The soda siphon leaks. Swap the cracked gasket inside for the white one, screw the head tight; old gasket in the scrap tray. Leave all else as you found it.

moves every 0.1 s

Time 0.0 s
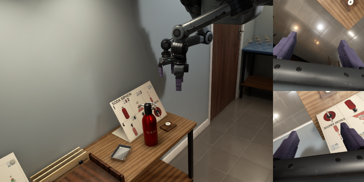C526 R535665632498600492414494449094e613615677 L542645541497600505527496596094e603541511

hold
B500501498
B501503493
B503506485
B505509477
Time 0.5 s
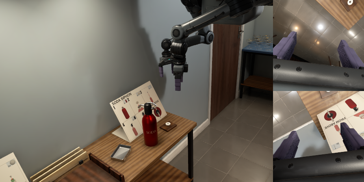C526 R536665633498600492413494451094e615615676 L541645542497600505529496595094e602541510

B506512470
B507514464
B508517458
B509520451
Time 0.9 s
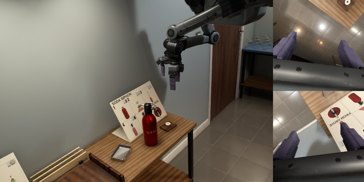C526 R541665637497600492408494461094e624615671 L536645546498600505540496592094e592541507

B511522445
B512523440
B513525436
B514527432
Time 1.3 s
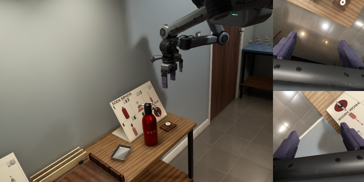C526 R550665642495600493402494479094e638615660 L528645554499600505556496583094e577541505

B515528428
B515529424
B516530422
B517531420
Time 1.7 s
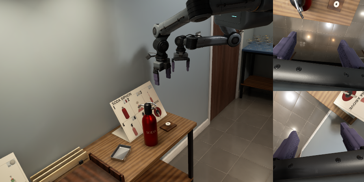C526 R563665646494600494400494502094e652615643 L521645566500600505574496567094e557541507

B517532419
B516532419
B516532419
B517531420
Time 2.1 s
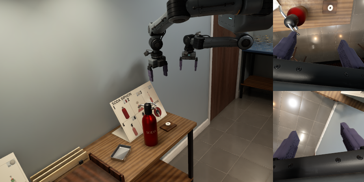C526 R577665646493600496404494527094e663615622 L516645579502600505588496547094e536541514

B517530421
B516530424
B515529427
B514527430
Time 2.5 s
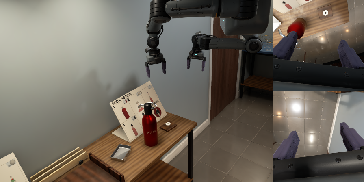C526 R590665644492600498413494549094e667615599 L515645593503600504597496524094e519541525

B513526434
B512524438
B511522443
B510520449
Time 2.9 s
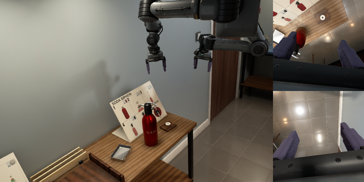C526 R600665640492600499424494565094e667615581 L516645605504600504600496505094e507541537

B509518456
B507515462
B506512468
B505510475
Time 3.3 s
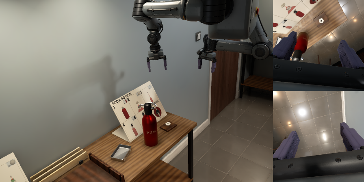C526 R606665636492600500433494574094e666615570 L519645612504600503600496493094e501541545

B503507483
B502504490
hold
hold
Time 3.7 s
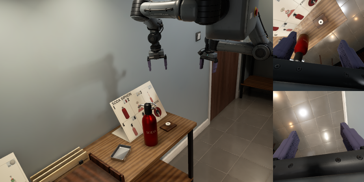C526 R607665635492600501436494576094e665615567 L519645614504600503599496489094e499541548

hold
hold
hold
R500502500 L500502500
R500508500e500508500 L500508500e500508500
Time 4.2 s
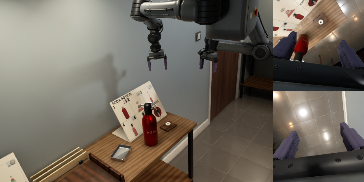C526 R607665635492600501436494576094e664615567 L519645614504600503599496489094e499541548

R500516500e501517501 L500516500e500516500
R500522500e500521500 L501522500e500521500
R500525500e495521496 L500525500e501524501
R500524500e496520496 L499525500e500523500
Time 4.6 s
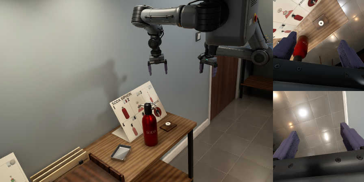C526 R607674635492600501436494576094e663623566 L519655614504600503599496489094e499550548

R500521500e499520499 L500521500e500521500
R500519500e501520501 L500518500e500519500
R500519500e502520501 L500518500e500519500
R500520500e501520501 L500520500e500520500
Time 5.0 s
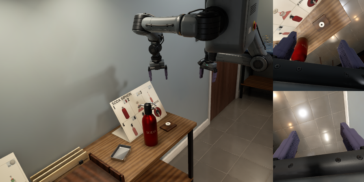C526 R607684635492600501436494576094e663632566 L519664614504600503599496489094e499559548

R500519500e500520500 L500520500e500520500
R500520500e500520500 L500520500e500520500
R500520500e501520500 L500519500e500519500
R500515500e504520503 L500515500e499517499
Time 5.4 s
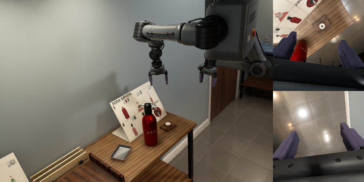C526 R607693635492600501436494576094e663641566 L519673614504600503599496489094e499568548

R500508500e506514505 L500508500e499511499
hold
hold
hold
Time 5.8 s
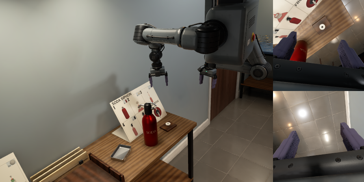C526 R607695635492600501436494576094e665645567 L519675614504600504599496489094e499571548

hold
L500501500
R496501497501500501500 L499500498500499500469
R489502492504500503500 L497499495500497500500
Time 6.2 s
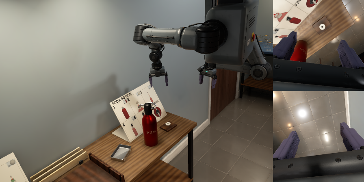C526 R606695635491600501436493576094e665645566 L519675613504600503599496490094e499571548

R479504486508501505500 L494497489500494500500
R469505480511501506500 L490496482499490500500
R463506476513501508500 L487495477499487500500
R462506475513501509500e517494507 L486493475499484500500
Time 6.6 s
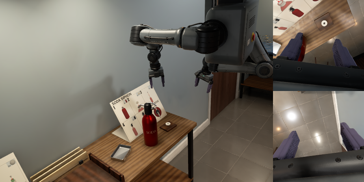C526 R594697627482597517438476575094e669641561 L515673606504600503600496504063e494570541

R463505475512501508500e510500511 L485492472499483501500
R470503481511501507500e498500499 L485492473499483501500
R479502485509493502500 L484493471499484500500
R491501492509479495500 L484494471499484500500
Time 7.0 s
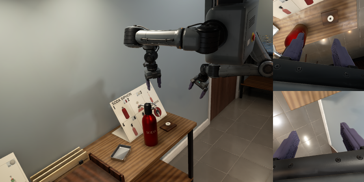C526 R581699617473591531438459567094e671641563 L508670593502600503595497530063e487569528

R499500500511466489500 L486494473499483500500
R501500502513457485500 L487494473499483500500
R500500500514452483500e509506540 L486495471499483500500
R500500499514452482500 L486496471499484500500
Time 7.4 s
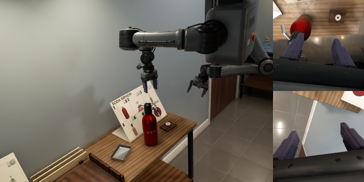C526 R581699617472590532406468509094e675643577 L502667581501600502584498554063e482568515

R500501500514452482500 L487499471499484500500
R499501500514451482500e502503541 L488501471499483500500e495498474
R500500500515451483500 L490504472499484500500
R500500501515451483500 L492506474499486501500
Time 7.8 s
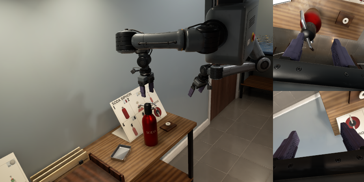C526 R581699617472590532423499436094e676644595 L497667568501600501568499574063e479568503

R500501500514452482500e497501523 L495507478499489500500
R500500500514452482500e497501510 L497505486499492500500
R500500500514451483500e499500506 L498502493
R500500500515451483500e500500504 L499501498500499500500
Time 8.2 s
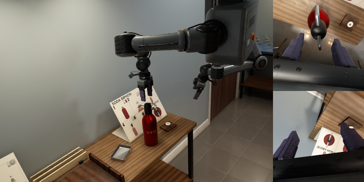C526 R581699617472591532491530405094e675644602 L495669561500600500558500582063e479569497

R500500500515451483500e499500500 L500500500
R500500500515452482500e499500501
R500500500515452482500e498501504
R499500500515451483500e499500504
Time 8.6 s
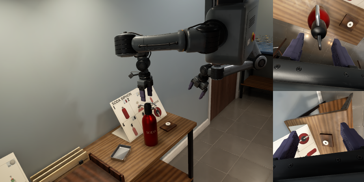C526 R581699617473591532564542436094e675644603 L495669561500600500558500582063e479569497

R500500500514451483500
R501500500514451482500
R499500501514455484500
R499500500512462487500
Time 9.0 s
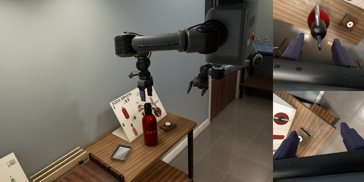C526 R581699617472591532596527507094e672643614 L495669561500600500558500582063e479569497

R496500497510471492500
R488501492507482500500
R481502487506488506500
R477502483507488509500
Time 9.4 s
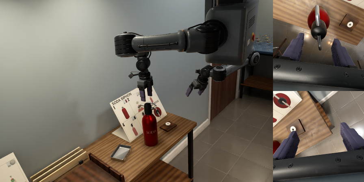C526 R576699614464587534589521541094e672643618 L495669561500600500558500582063e479569497

R474502482508488511500
R474502482507487511500
R475502482507487511500
R475502482508487510500
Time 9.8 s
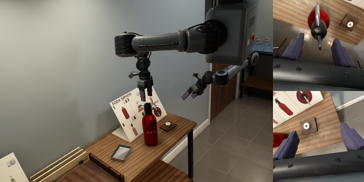C526 R565700606444576534575528560094e670643618 L495669561500600500558500582063e479569497

R474501481508487510500
R474501481508487511500
R476502481507487510500
R476501481507487510500
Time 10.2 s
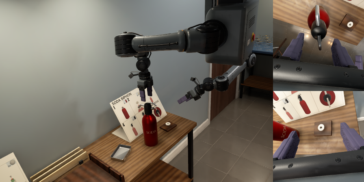C526 R554701598427562530557530577094e665646618 L495669561500600500558500582063e479569497

R476501481508487510500
R476502481508487510500
R476501481508486510500
R476501481507486510500
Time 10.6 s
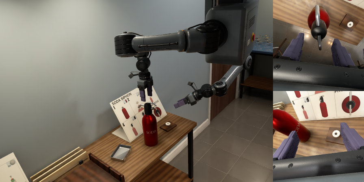C526 R543702589413546520535526590094e659648619 L495669561500600500558500582063e479569497

R476501481507487510500
R477501480508487510500
R477502479508487510500
R477502480508487510500
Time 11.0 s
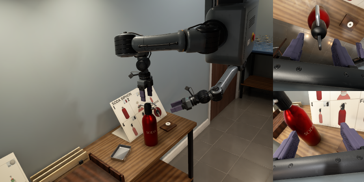C526 R532703580405530506512519597094e651650619 L495669561500600500558500582063e479569497

R477501480508486510500
R478501480508486510500
R479502481507488509500
R482501482506489508500
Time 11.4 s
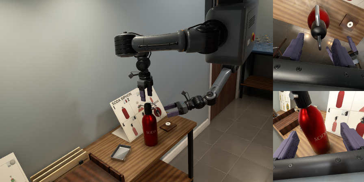C526 R522703571402515489490507599094e640652618 L495669561500600500558500582063e479569497

R486501486505491506500
R490501491504494504500
R493501494502496503500
hold
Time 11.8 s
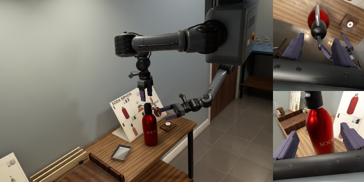C526 R517704566402509480480500598094e633653617 L495669561500600500558500582063e479569497

R500500500
hold
hold
R495500499 L500506500
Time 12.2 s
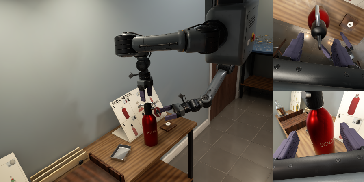C526 R517704566403509479479500598094e633652617 L495669561500600500558500582063e479569497

R489500498 L500511501
R480500496 L500515501
R474501495 L500517501
R472500495 L500518500
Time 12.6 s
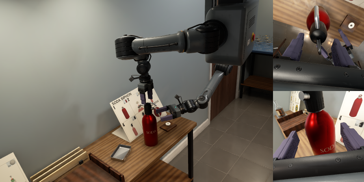C526 R509704564402508479479500598094e627653614 L496676561500600500558500582063e479573498

R474500495501500500500 L499518500
R477500495 L500520500
R479500496 L500522500
R481500497 L501523500
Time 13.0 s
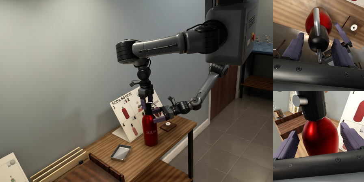C526 R499704562402508479479500598094e618653609 L495685561500600500558500582063e479578500

R484500497 L500523500
R487500497 L500519500
R490500498 L500514499
R495500499 L500508500
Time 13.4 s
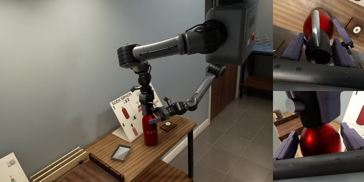C526 R492704561402508480479500598094e613653606 L495693561500600500558500582063e480584501

hold
R500500500
hold
R500500500500500500460 L499499500499500500460
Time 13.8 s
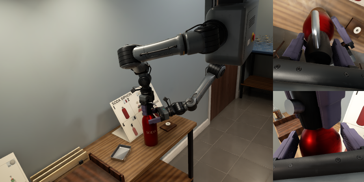C526 R492704561402509480479500598094e613652606 L495694561500600500558500582063e480584501

R500500500500500500460 L500500500499500500460
R500500500500500500460 L500500500500500500460
hold
R500500500500500500490 L500500500500500500460
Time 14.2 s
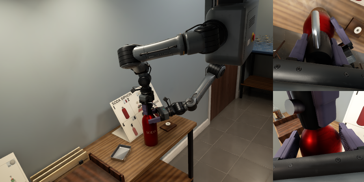C526 R492704561403509479479500598087e613652606 L495694561500600500558500582047e480584502

R500500501500500500490 L500500500500500500490
R500500500500500500490 L500500500500498500490
L500500500500492500490e500499501
L500500500500484500500
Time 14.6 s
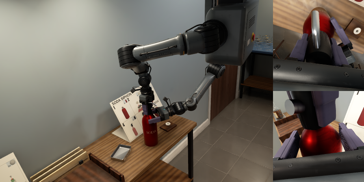C526 R492704561403509478478500598087e613652606 L495694561500600499554500584046e480584502

L500500500500473500500
L500500500500464500500
L500500500500456500500
L500500501500449501500e501509495
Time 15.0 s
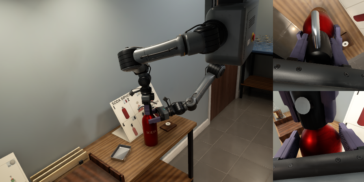C526 R492704561403509479478500598087e613652606 L495694561501600500506500600046e480587500

L500500500500446501500
L500500500500446500500
L499500500500447500500
L500500501500447501500e502508497
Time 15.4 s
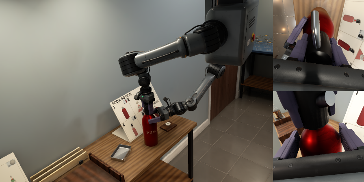C526 R492704561403509479479500598087e613653606 L496694561501600500430500572046e481592497

L500500500500446501500
L499500500500446500500
L499500500500446500500
L500500501499447500500e503509500
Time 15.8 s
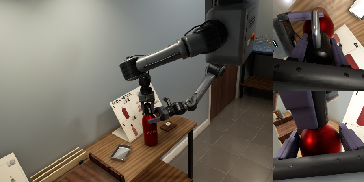C526 R492704561403509479479500598087e613652606 L495694561501600501400501497046e483597494

L500500501499447500500e500500501
L499500500500447500500e499497501
L499500500500446500500
L500500500499450500500
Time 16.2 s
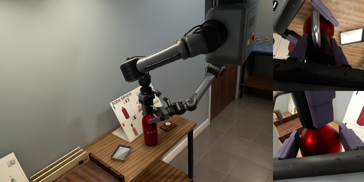C526 R492704561403509479479500598087e613653606 L495693561500600501435501424046e483598494

L500500500499469500500
hold
L499500500
hold
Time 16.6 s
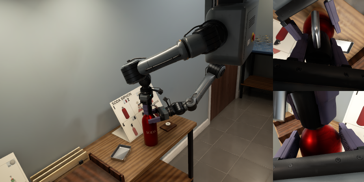C526 R492704561403509479479500598087e613652606 L495693561500600500457500410046e483600494

L500500500500500500517
hold
hold
hold
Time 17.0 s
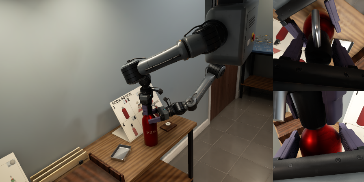C526 R492704561403508479479500598087e613653606 L495693562500600501458501409063e483600493

hold
hold
L500498500
L500490500500502500500
L500480500500505500500e494481502
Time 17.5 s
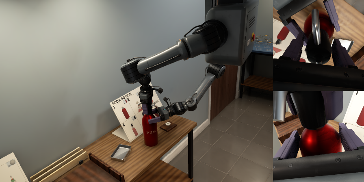C526 R492704561403508479479500598087e613653606 L496690561500600501455501411063e483599493

L499470500500510500500e490464505
L499463500500515500500e490455506
L500465499499518500500e493461504
L500473499499521500500e496472501
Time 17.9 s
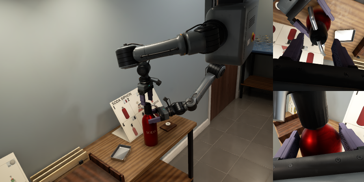C526 R492704561403509479479500598087e613652606 L495675561499600500435500424063e479582495

L501486500500533499500e498475505
L501496500500544499500e499479507
L500499500500549500500
L500500500500550500500
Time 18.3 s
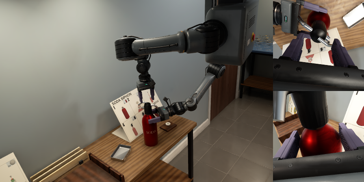C526 R492704561403509479479500598087e613652606 L495673561500600501402500481063e479573497

L500500500500551500500
L500500500500551500500
L500500500500550500500
L500500500500550500500
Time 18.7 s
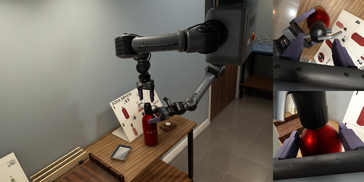C526 R492704561403509479479500598087e613652606 L495673561501600500417500556063e479571498

L500500500500550500500
L500500500500550500500e500489504
L500500500500551500500
L500500500500551500500
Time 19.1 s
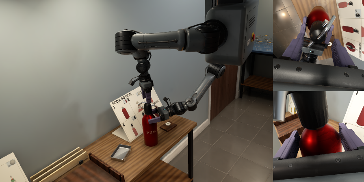C526 R492704561403509479479500598087e613652606 L495673562500600500481500598063e479567500

L500500500500550500500e501490505
L500500499500550500500
L500500500500551500500
L500500500500551500500
